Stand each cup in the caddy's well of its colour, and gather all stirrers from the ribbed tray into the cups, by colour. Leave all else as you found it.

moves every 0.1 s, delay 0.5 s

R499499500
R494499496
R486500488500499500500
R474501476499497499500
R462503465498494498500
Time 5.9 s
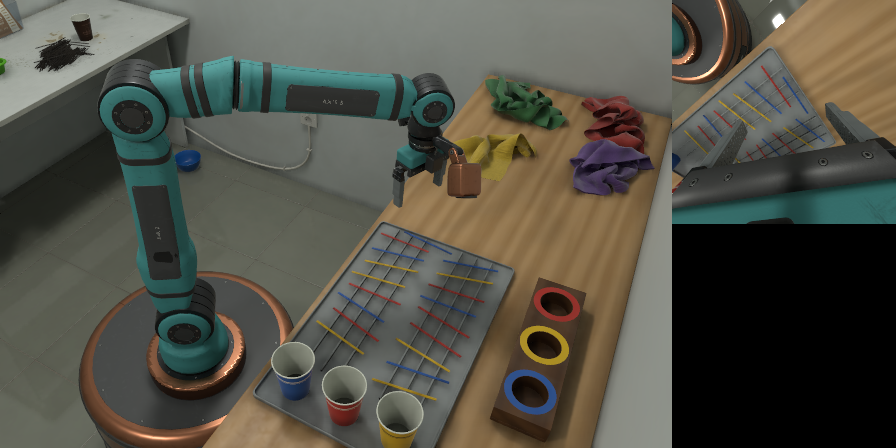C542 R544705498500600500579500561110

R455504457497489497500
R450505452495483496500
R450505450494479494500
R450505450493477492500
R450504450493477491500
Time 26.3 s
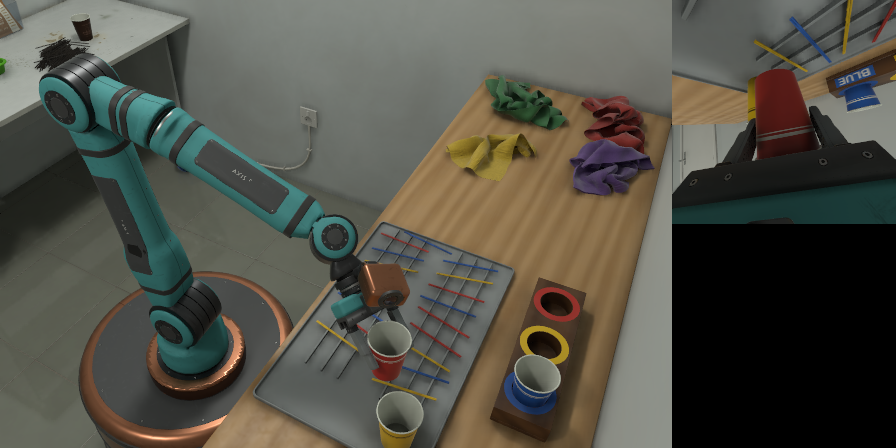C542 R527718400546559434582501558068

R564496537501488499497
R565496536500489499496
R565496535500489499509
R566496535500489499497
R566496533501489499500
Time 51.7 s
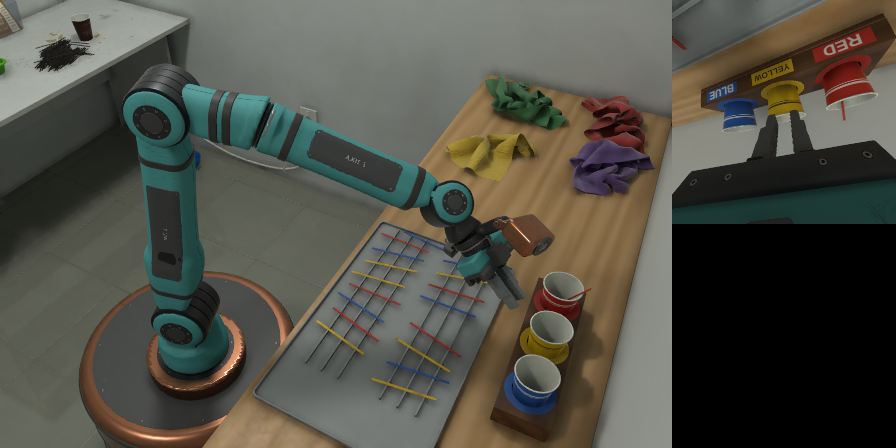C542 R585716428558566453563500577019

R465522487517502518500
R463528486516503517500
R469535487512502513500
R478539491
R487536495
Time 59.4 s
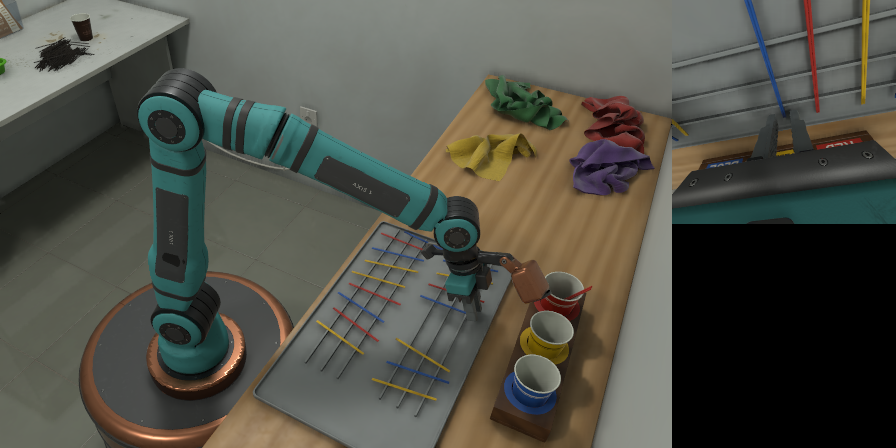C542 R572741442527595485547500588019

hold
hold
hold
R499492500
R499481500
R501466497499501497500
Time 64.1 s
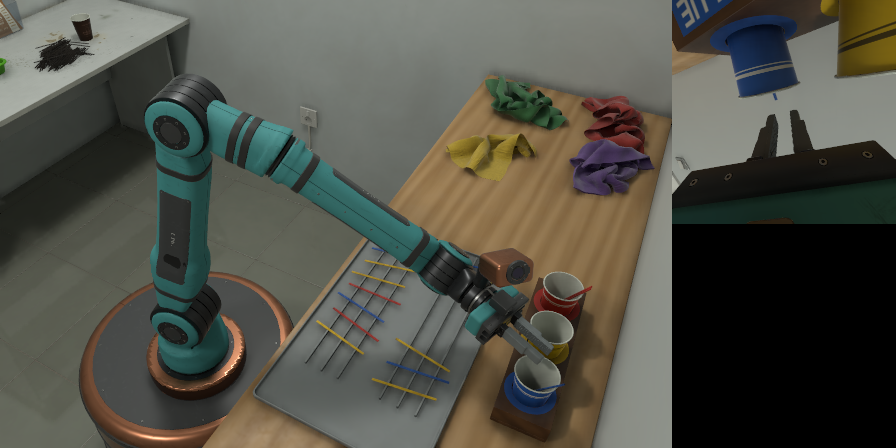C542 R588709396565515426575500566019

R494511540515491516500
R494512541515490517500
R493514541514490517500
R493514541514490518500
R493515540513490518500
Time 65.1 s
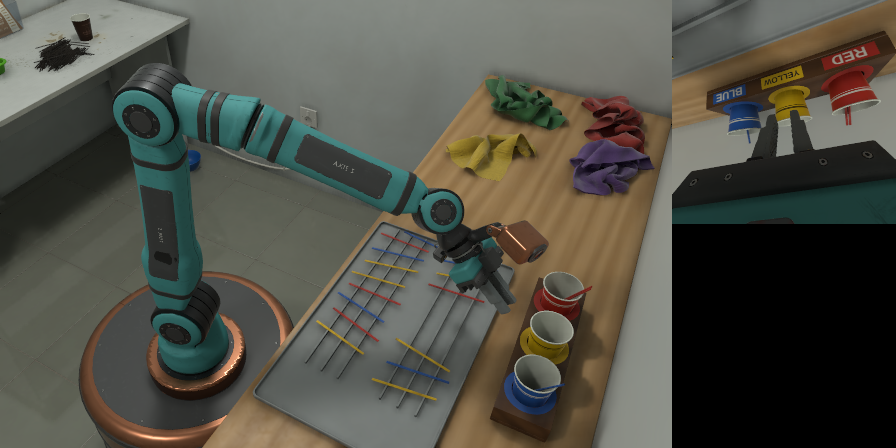C542 R581719430558571461555501583019

R493538531506495511500
R495539520
R497533509
R498525504
R498515501
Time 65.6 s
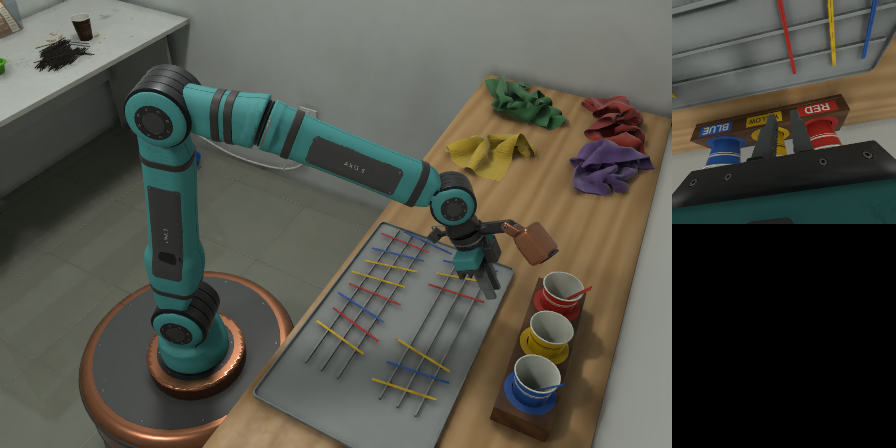C542 R579727445543588478545500589019

hold
hold
hold
hold
R499499500500500500488
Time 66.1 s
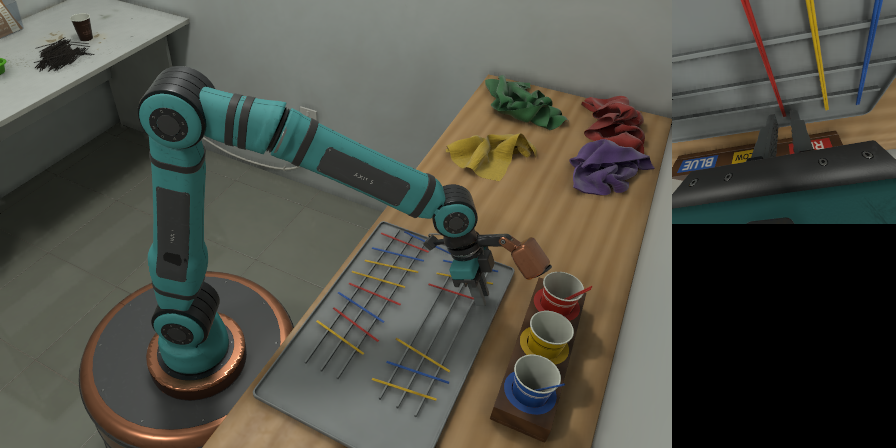C542 R577741452537591483542500591019

hold
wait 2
R499493500
R499483500
R502469500499500498500
R507454498497501493500
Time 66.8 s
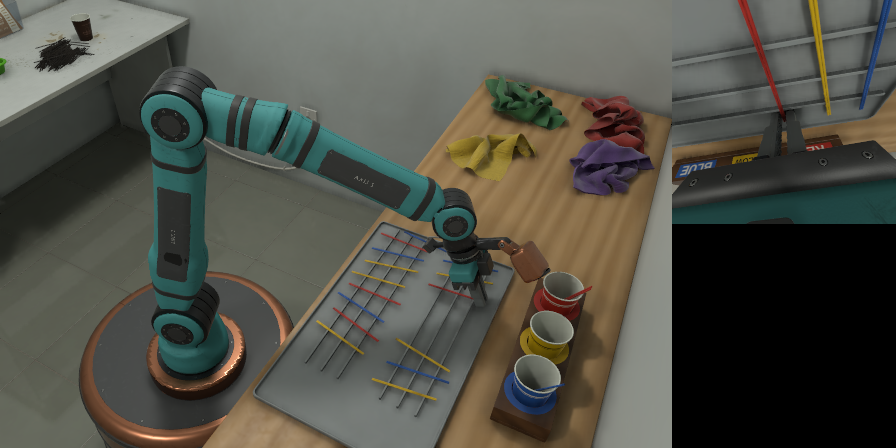C542 R577742452537591483542500591005

R512447497494502488500
R515447496492503483500
R518452495490503480500
R519456494489504478500
R520458493488504477500
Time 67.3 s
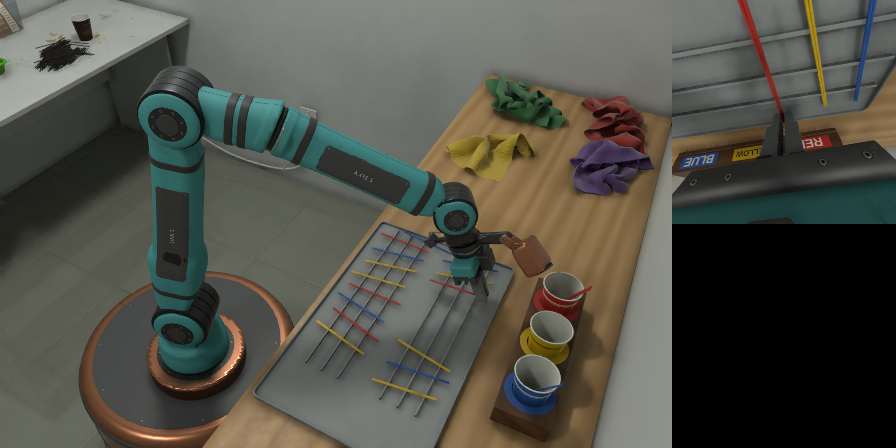C542 R578737452538591483542500591005

R521459494488504477500
R523459493488503478500
R523459492488503478500
R524460491487503478500
R525462491487504478500
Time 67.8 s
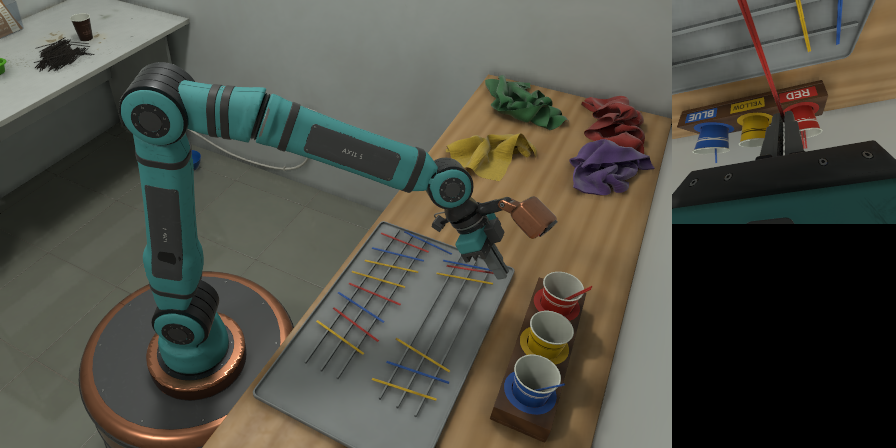C542 R585717449557577470546500589005

R526463490487504478500
R528464489486504478500
R529466487486504478500
R531467485486504478500
R534476483487503480500
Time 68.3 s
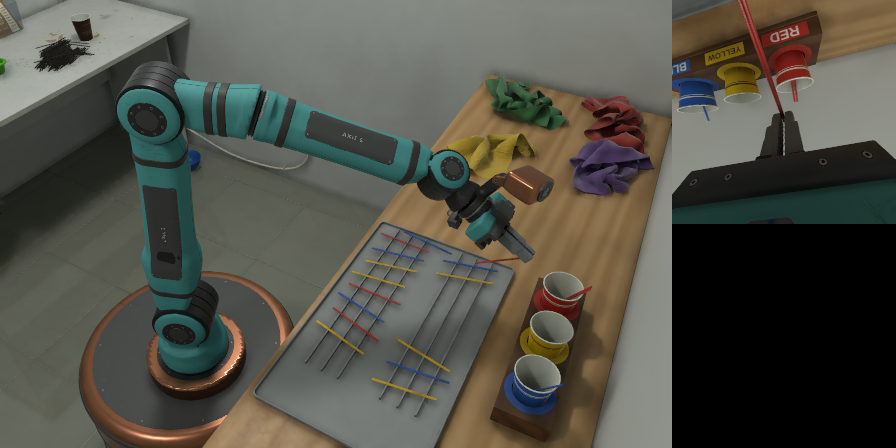C542 R595701446575550456551500586005

R539492481488503483500
R537514482491502487500
R527538486
R514552492
R504554497
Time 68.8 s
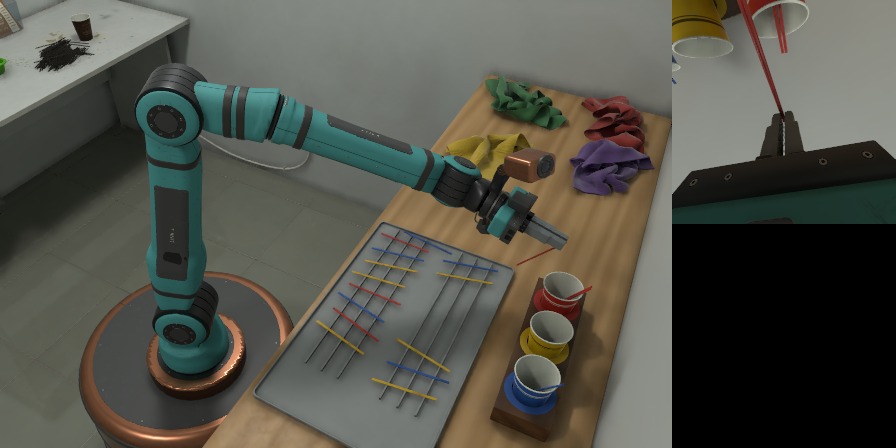C542 R607688441582517445555500583005

R500547499
R499538499
R499526499
R499515500
hold
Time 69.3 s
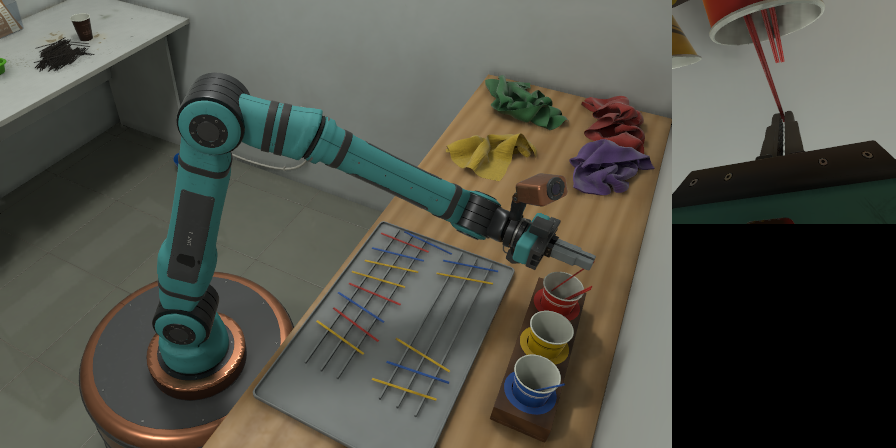C542 R619698436582501443557500582005

hold
hold
hold
R497497501500500500514
R495495503
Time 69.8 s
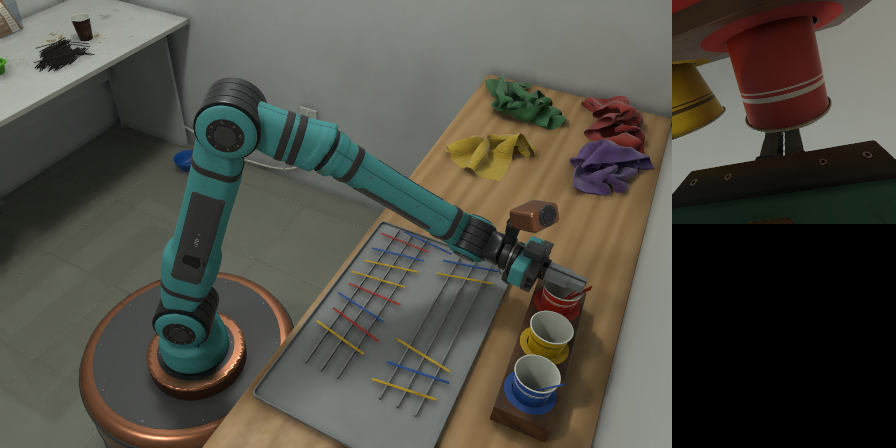C542 R619712436582500443557500582005

R489491507
R483488512
R475489518503500505500
R470492523507500510500
R471498522511500515500
R474502520513499518500
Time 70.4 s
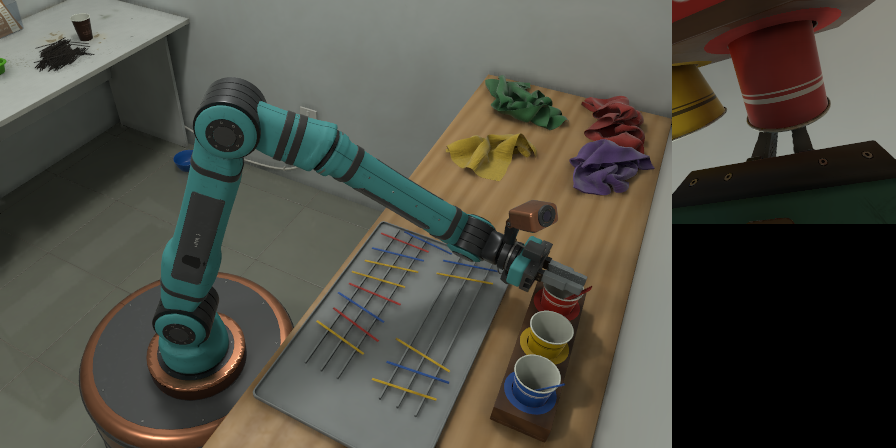C542 R618712436582500443557500582019

R479507518514498520500
R480509517514497521500
R481510518514497520500
R481512518514496520500
R481513519514495520500
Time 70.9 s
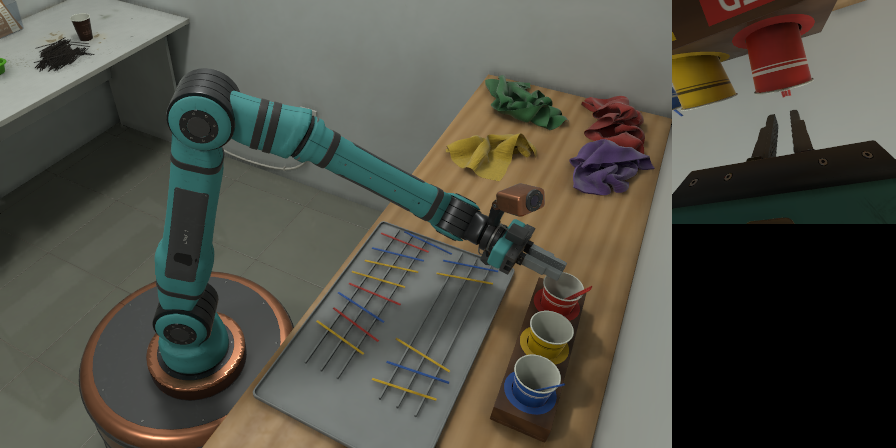C542 R608709443581514443557500582019

R481514518513493521500
R481514518512492521500
R481515518512491521500
R481516518511490520500
R482517518511489520500
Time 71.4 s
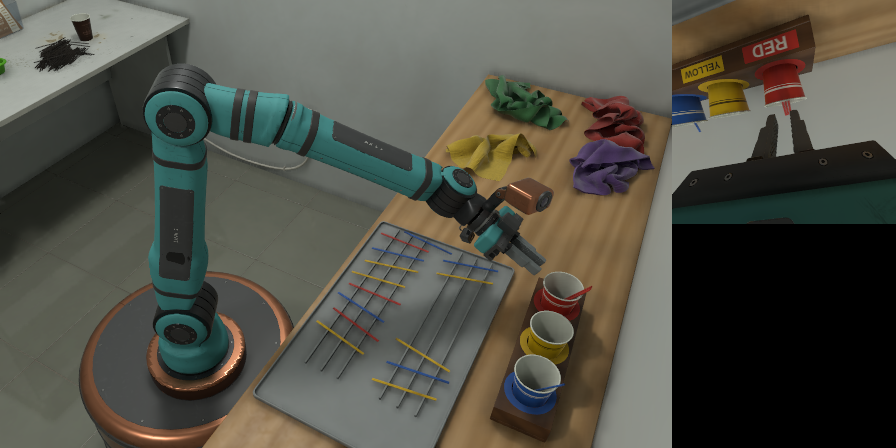C542 R601714450574546452554501584019

R482518518510488520500
R483519517509488520500
R483523516508487519500
R483529515507488518500
R486535511505491513500
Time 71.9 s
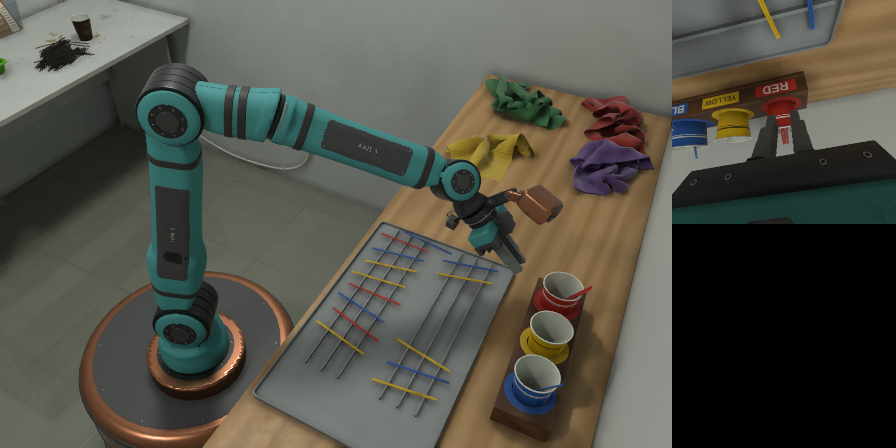C542 R594720457561573469544501590019

R491537507503495508500
R495533503
R497525502
R498515501
hold
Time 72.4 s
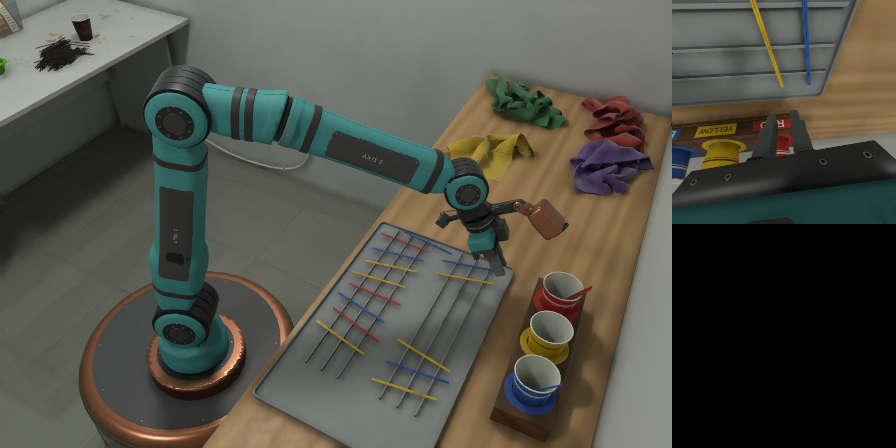C542 R587730463543589487528500596019

hold
hold
hold
R499498500500500500488
hold
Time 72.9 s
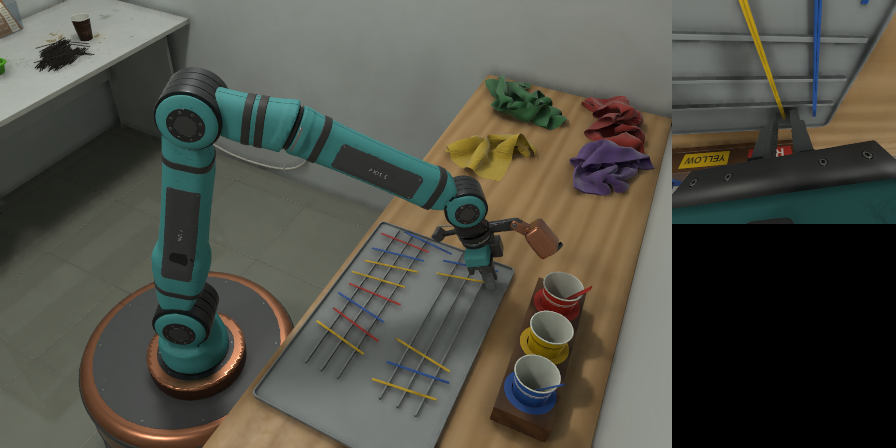C542 R586742465539591490525500597019

hold
hold
R499493500
R499483500
R501469497499501497500
R503455492498502494500
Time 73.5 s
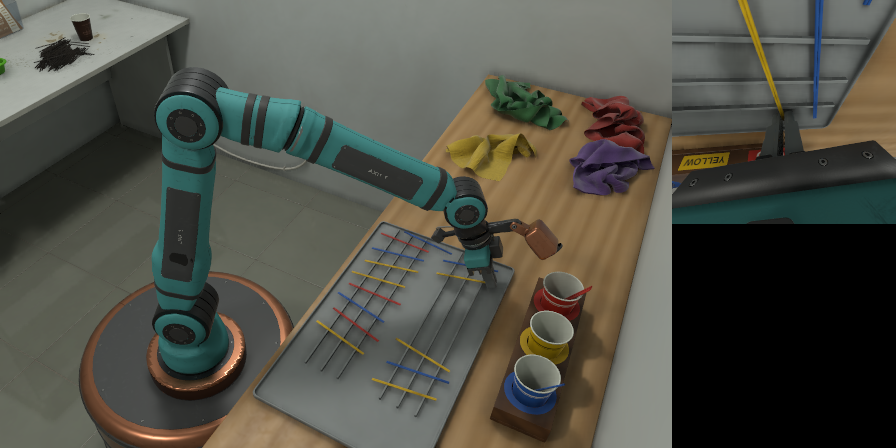C542 R586742465539592490525500597005

R506448485497504489500
R508448480495506484500
R510453477493508481500
R511459476492509479500
R511461474492509478500
R511463473491508478500
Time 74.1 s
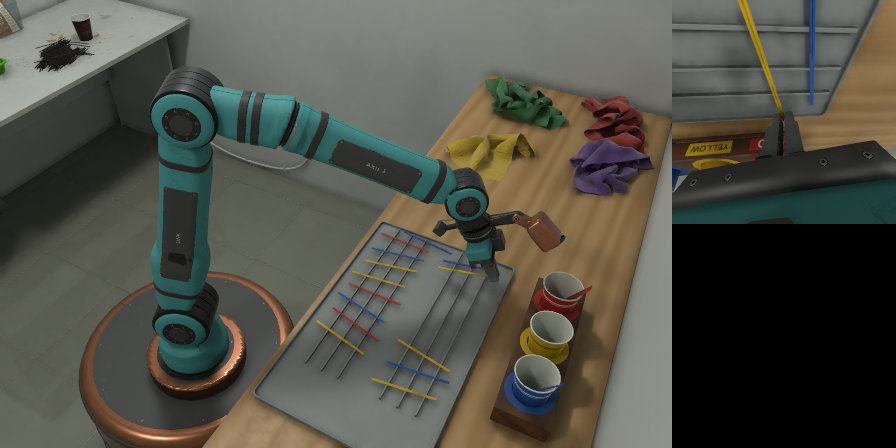C542 R586735464541591489526500597005

R511463471491508478500
R511464471490508479500
R511465470490509479500
R511467470489509480500
R511467469488509480500
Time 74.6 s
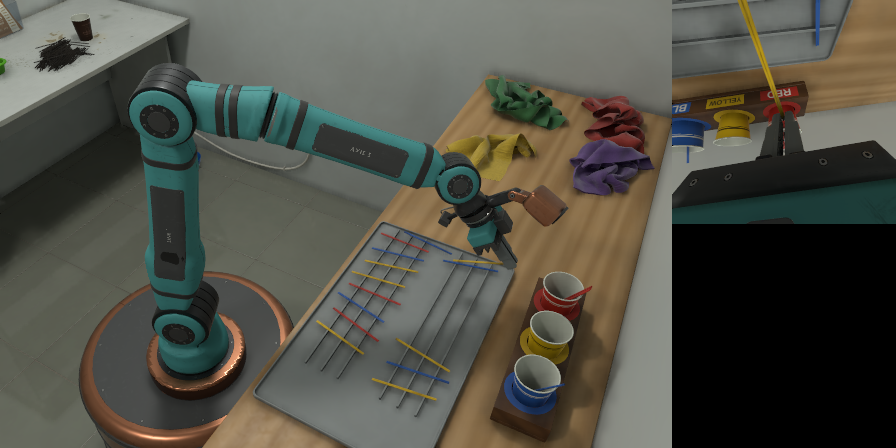C542 R591716455560576476536500593005

R511467468488508480500
R511467467487508480500
R510467467487509480500
R511468465486509480500
R512469461486509480500
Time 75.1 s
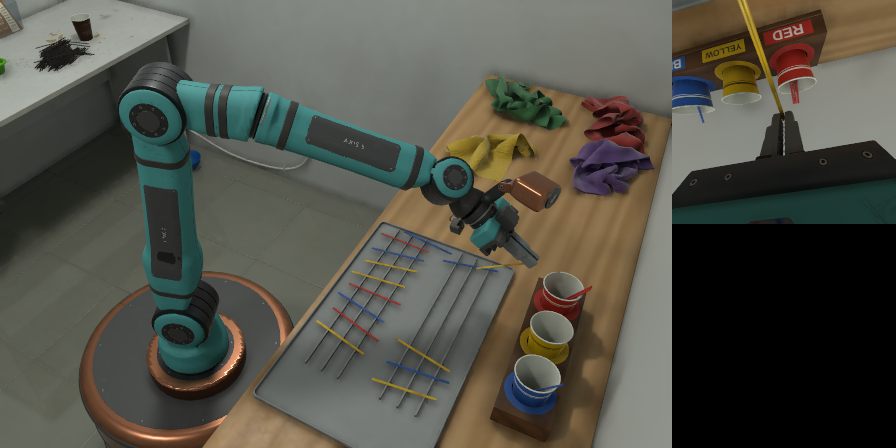C542 R596702442575552460547500588005

R513480457487508483500
R515499453490506486500
R513521458493504491500
R509542471
R503551485
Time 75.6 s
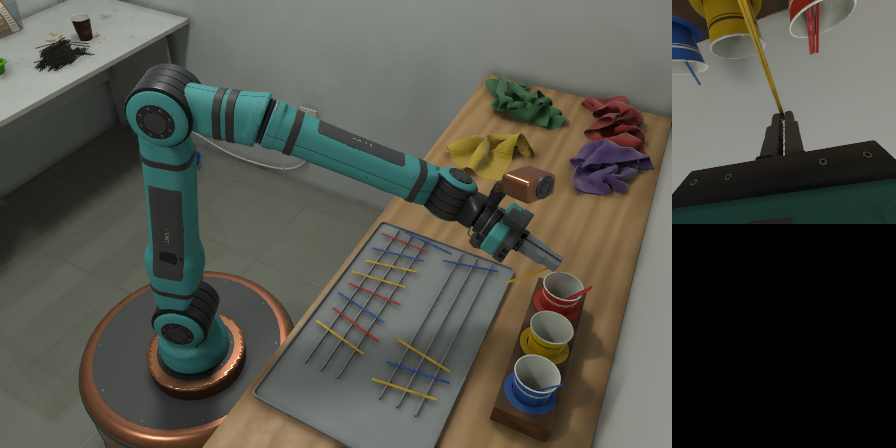C542 R600690429579523444558500582005

R500551495
R498544498
R499535499
R498524500
hold
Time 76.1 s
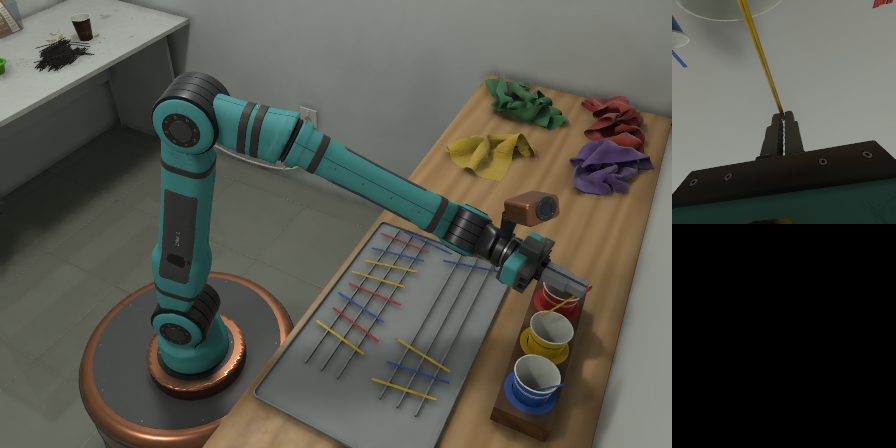C542 R607694412577501436564500577005

hold
hold
R499499500
hold
R499499500500500500511
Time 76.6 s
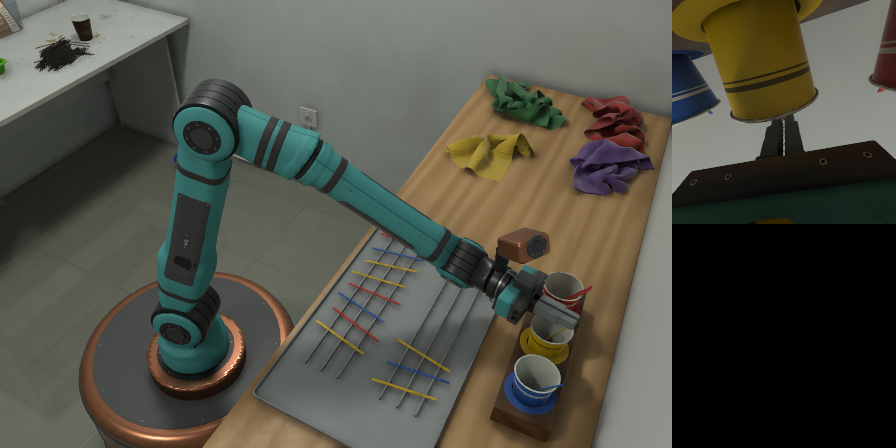C542 R607710411577500436564500577005

R497497501
R495494502
R490488505
R482483507
R469481507503502504500
R458483504508503509500
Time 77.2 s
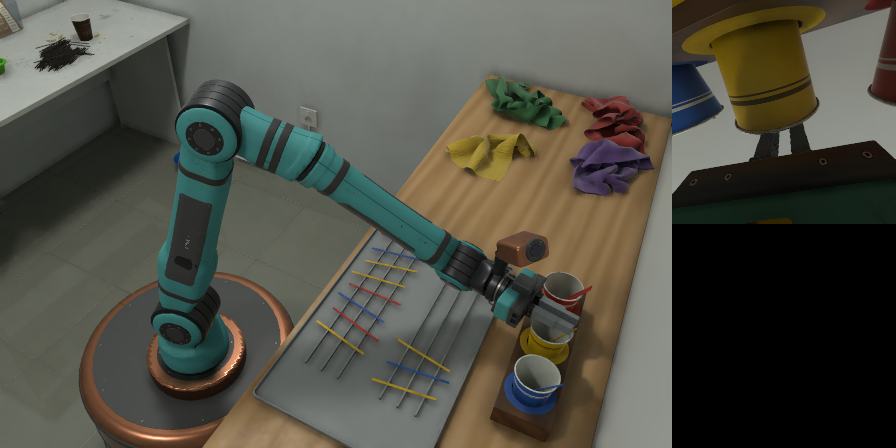C542 R607711411577500436564500577016

R454490500512505514500
R457499497515505517500
R462507495517505518500
R465511493518504518500
R466512492518502518500
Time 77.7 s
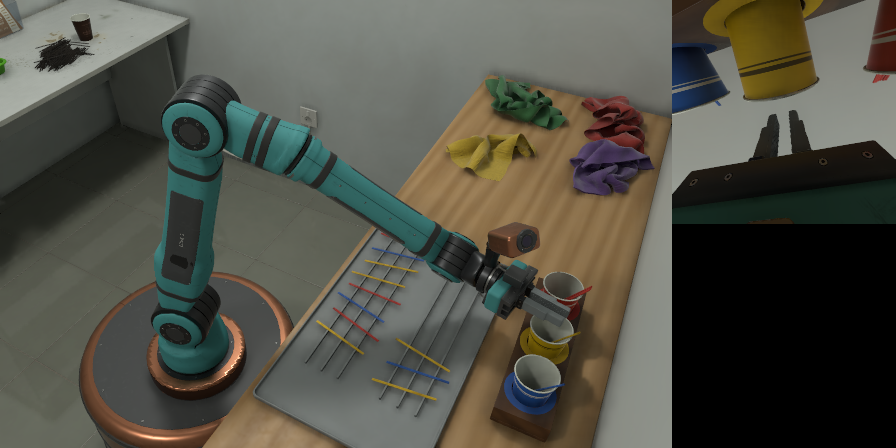C542 R600707413576503435565500576016

R467513492518501518500
R468514493517498517500
R468515493517497517500
R468516493516494517500
R468517493516492517500
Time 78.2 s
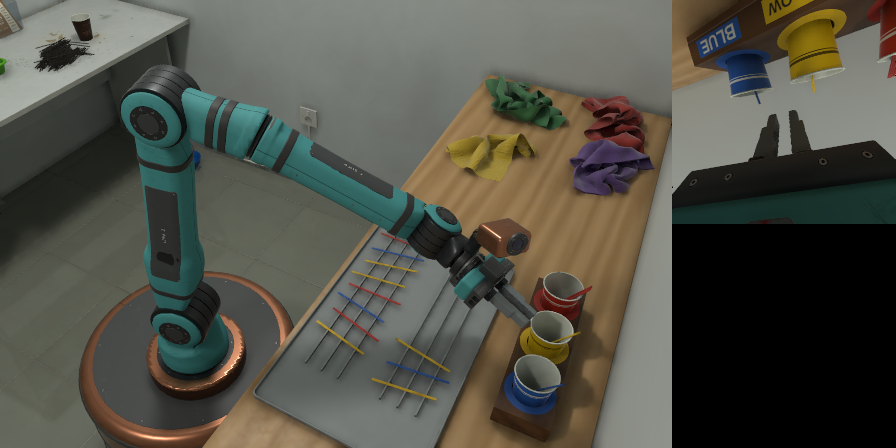C542 R584708411567534434570500572016

R469518494515489517500
R469518494514487517500
R470518495513485517500
R471519495512484517500
R470523495511483517500
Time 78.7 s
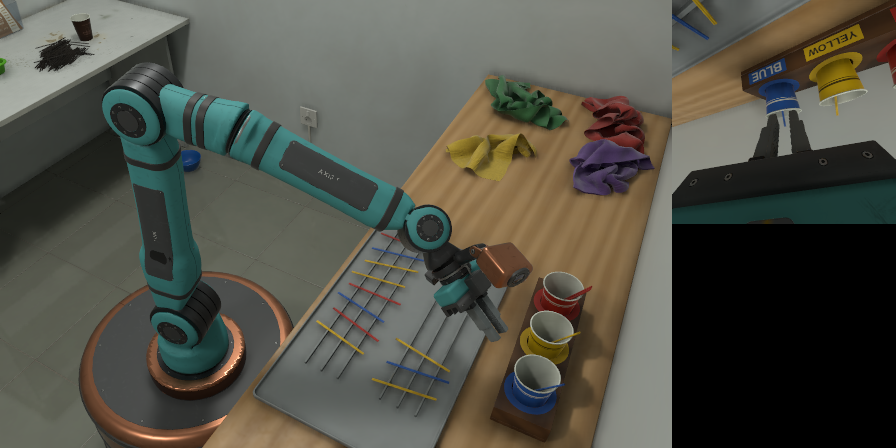C542 R571714408557563448567501574016

R468530494509483516500
R471536494507486513500
R477540494504491508500
R486538496
R493532498
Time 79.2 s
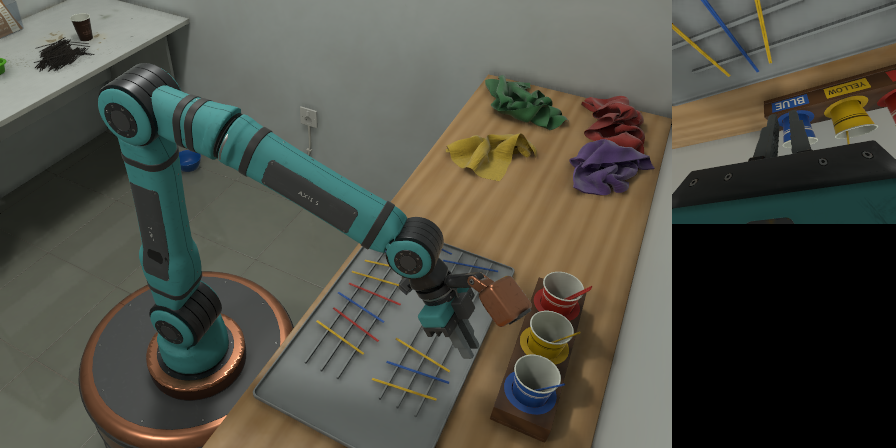C542 R560723405547583471552500586016

R497522500
hold
hold
R499500500
hold
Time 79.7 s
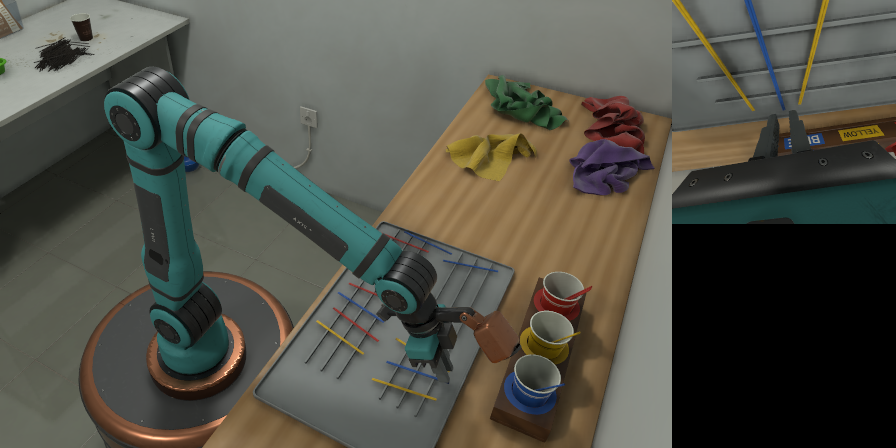C542 R550738402538591484538500592016

hold
hold
R499499501500500500491
hold
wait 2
R499497500
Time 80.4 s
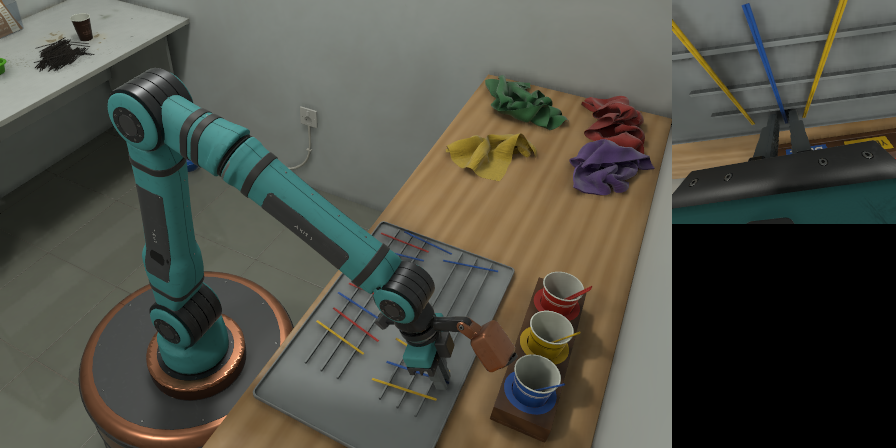C542 R550742402538591484538500592016

R499488500
R500476500
R502461499499503496500
R505452497497506492500
R508450496494510488500
R511455494492513485500
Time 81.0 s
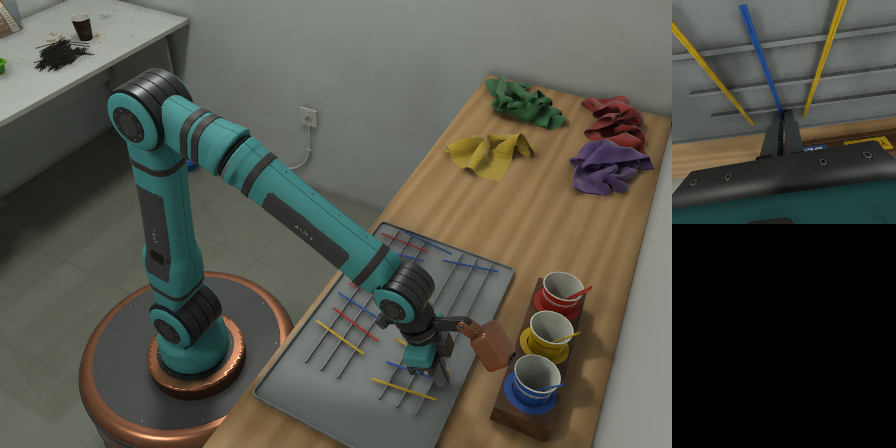C542 R550742402538591484538500592005

R513460493490514484500
R515463492489514483500
R516464492488513483500
R518464492488513483500
R520465492487512483500
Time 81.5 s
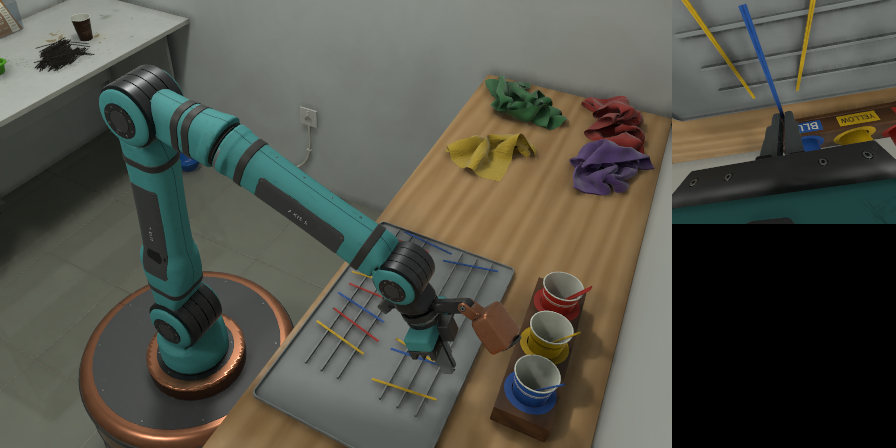C542 R552728402543588480543500590005

R522467491486511483500
R522469492485509483500
R522471492485508484500
R522472492485507484500
R523473491485506484500
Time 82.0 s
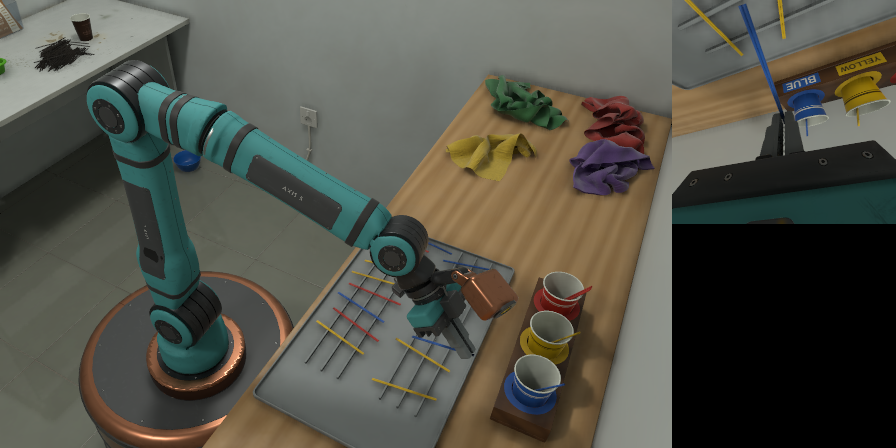C542 R558713398555572458560501580005

R524473491484505484500
R526473491483505484500
R528473491482504484500
R531473491481503483500
R536478489482503484500
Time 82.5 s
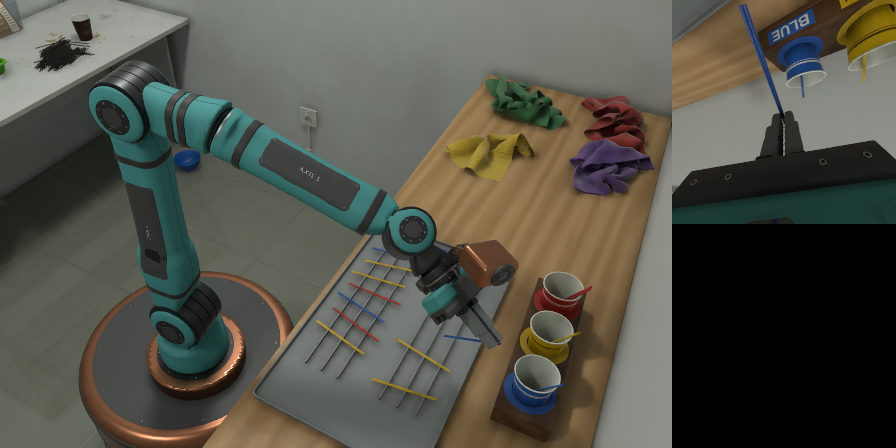C542 R567701395562549438570501571005

R545487487485502487500
R544506487490502491500
R533530490494501495500
R517545494
R506550498
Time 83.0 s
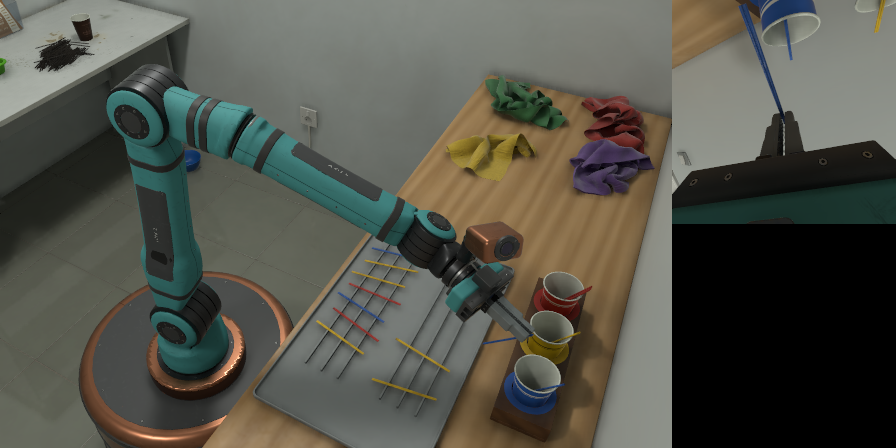C542 R578691391565519426575501566005

R501544500499500499500
R499535500
R499524500
hold
R498505500
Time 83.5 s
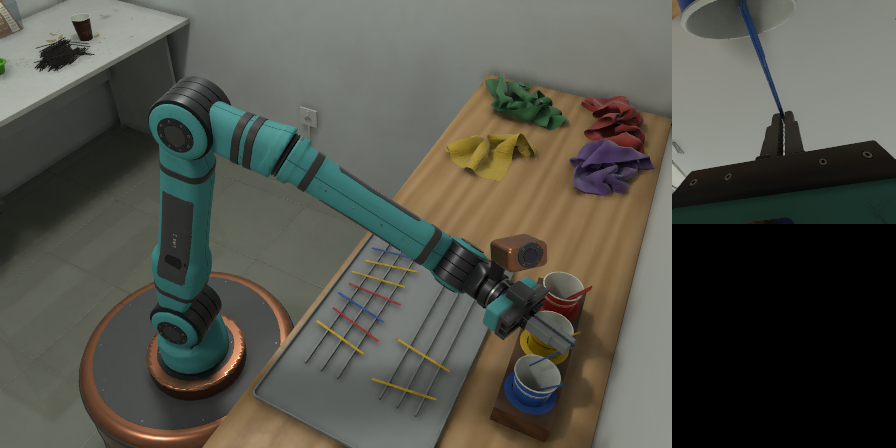C542 R594698387564501423577500564005

R498500500
hold
hold
R498497501500500500514
R495495504
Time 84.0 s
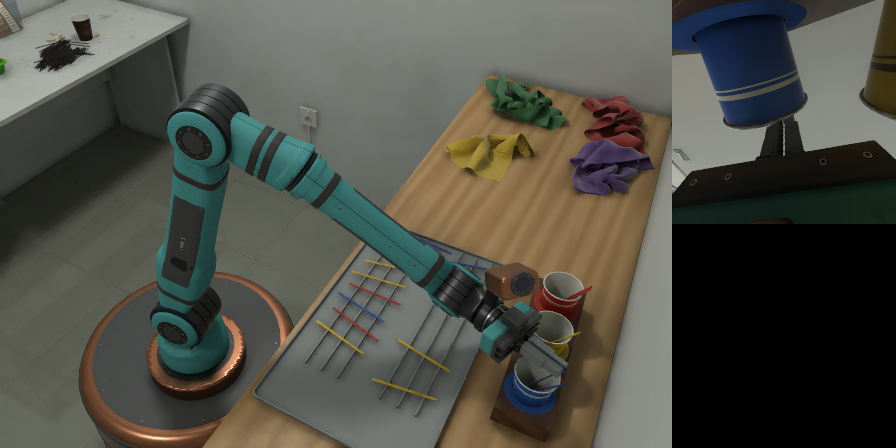C542 R594710387564500423577500564005

R490491509
R484488514501500500500
R475489520505499504500
R469494522510498508500
R467499521515497513500
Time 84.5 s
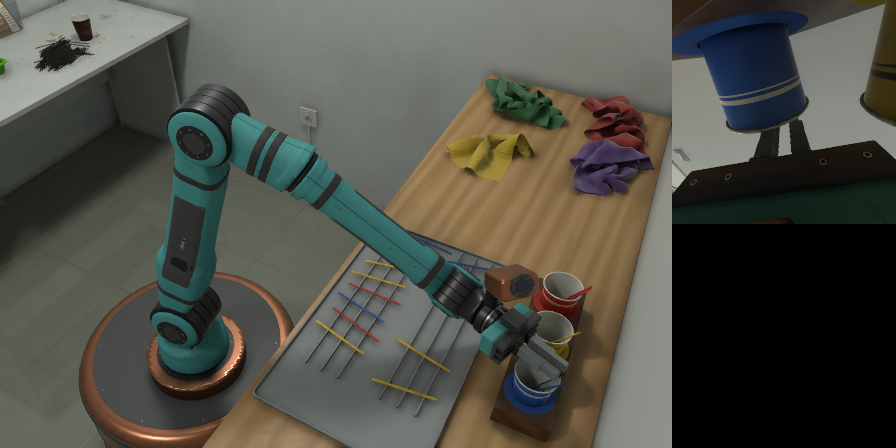C542 R594711387564500423577500564019

R470504517518497515500
R474509514519496516500
R476511512519496517500
R478511511518496516500
R479510510517496515500
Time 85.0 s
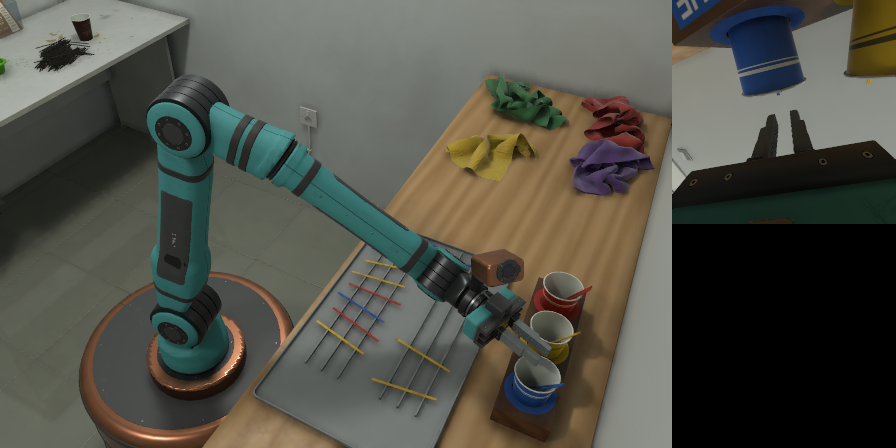C542 R584708394565511425576500565019

R480511510516496514500
R480511510515496515500
R479512510515497515500
R478514510516496516500
R477515510517496517500
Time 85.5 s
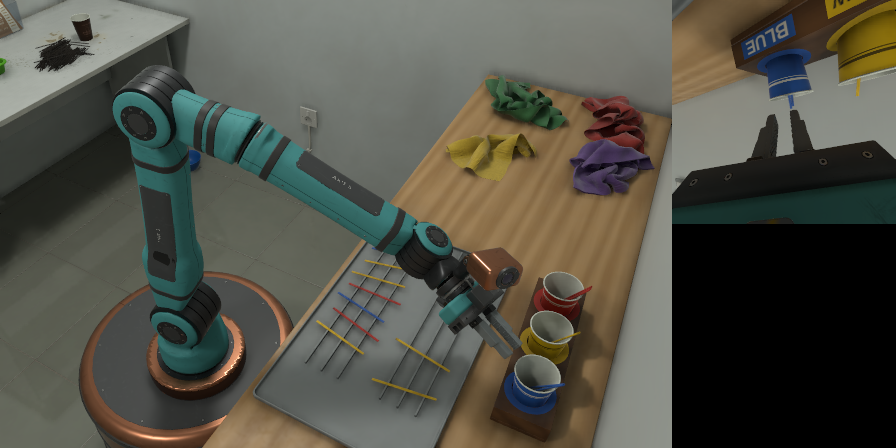C542 R575713399562544435572500569019

R477516511518496518500
R477517512518496519500
R478518512518496519500
R478520512517496519500
R477526511517496519500
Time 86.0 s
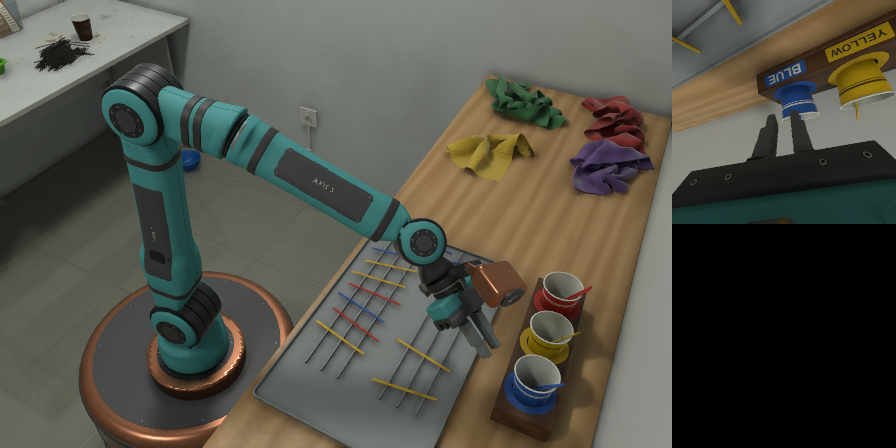C542 R567717402554566448569501572019

R478531509515496517500
R482536507511497512500
R488537505
R493533502
R496524501
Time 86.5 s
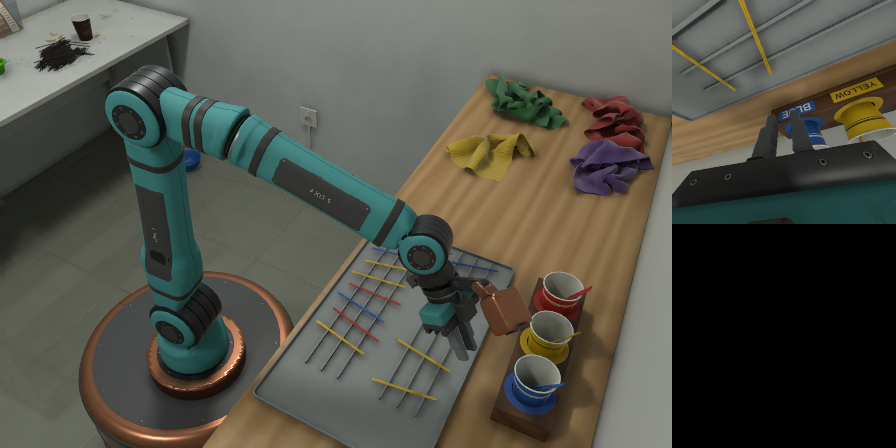C542 R559725406536588469565500576019

R498514500
hold
hold
hold
R499498500500500500488
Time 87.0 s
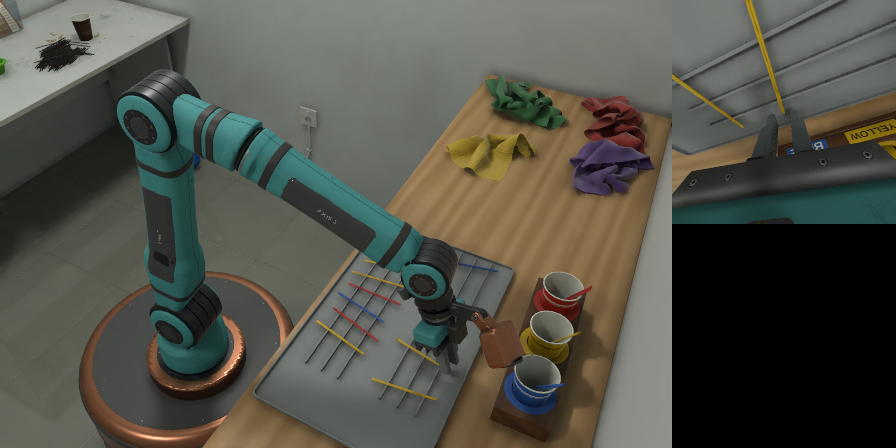C542 R553740408524595481562500578019

hold
hold
hold
hold
R499491500
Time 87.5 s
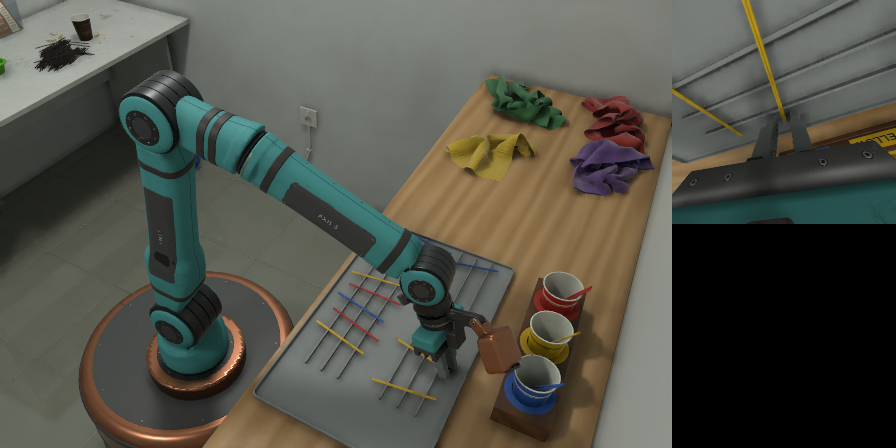C542 R553742408524595481563500578017

R501480501
R508465501498500497500
R517454502495500494500
R525451502491500489500
R529452501487500485500
R530457501485501482500
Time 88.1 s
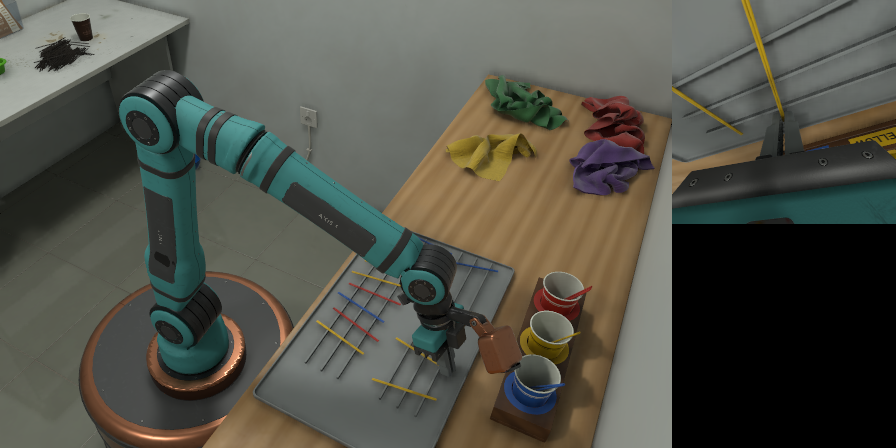C542 R553741408524595481563500578005

R531460501484501480500
R531462501484500480500
R531462501484500480500
R531462501484500480500
R532462502484500480500
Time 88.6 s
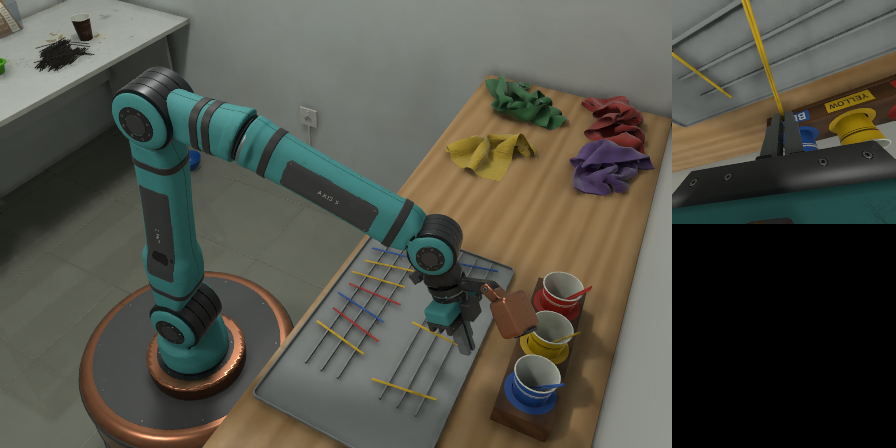C542 R562724409535589471563500578005

R532463503484500480500
R532464503484500480500
R531466503484500481500
R531467503484500481500
R531467503485500482500
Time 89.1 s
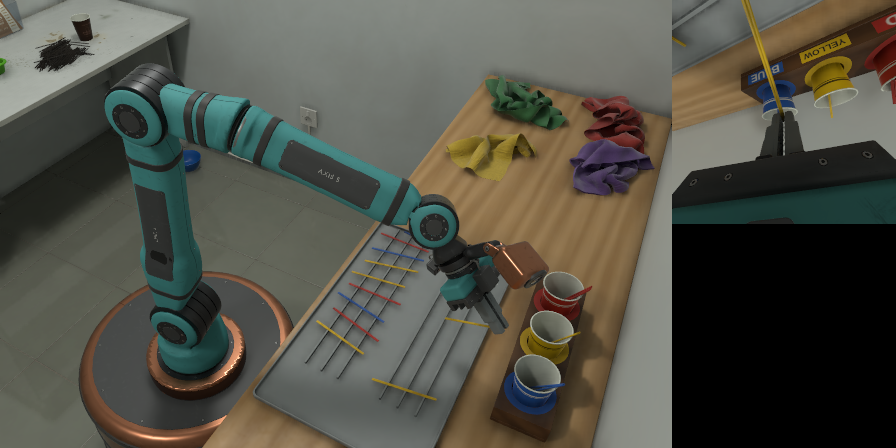C542 R575709409556568453564500577005

R534466504484500481500
R540472505485500482500
R548484506487500484500
R547505507491500488500
R535531505
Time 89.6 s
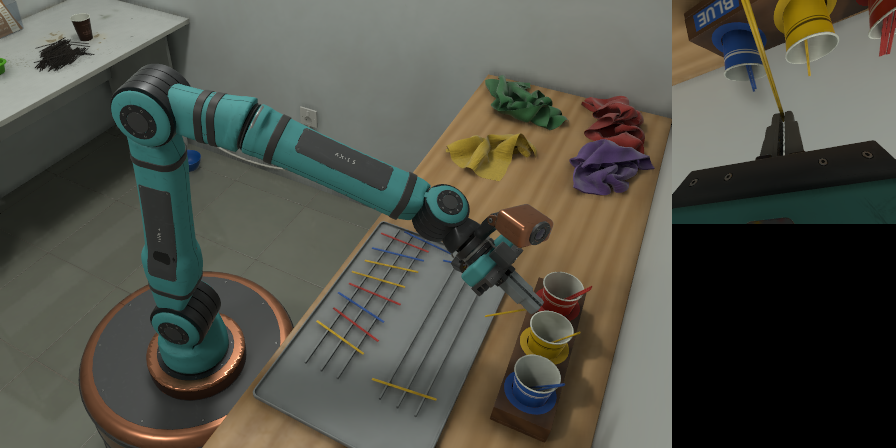C542 R589694410571536440564500577005

R519547502
R506553501
R501546500499500499500
R499538500
R499526500
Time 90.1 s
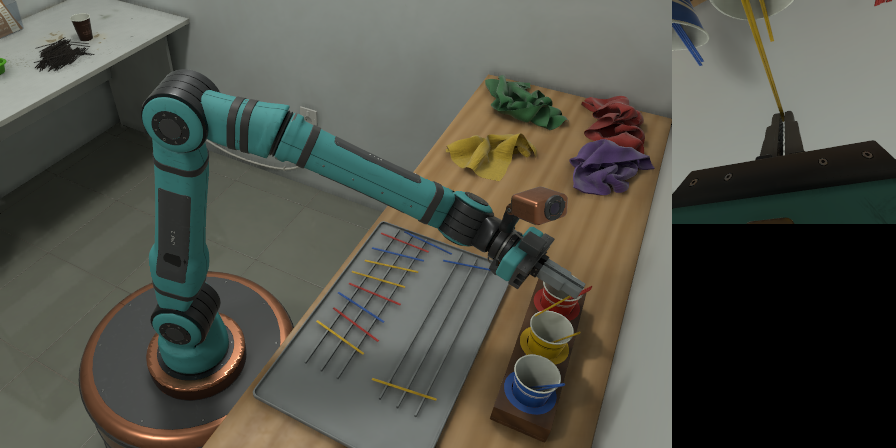C542 R605690412576513436564500577005

R498515500
hold
hold
hold
hold
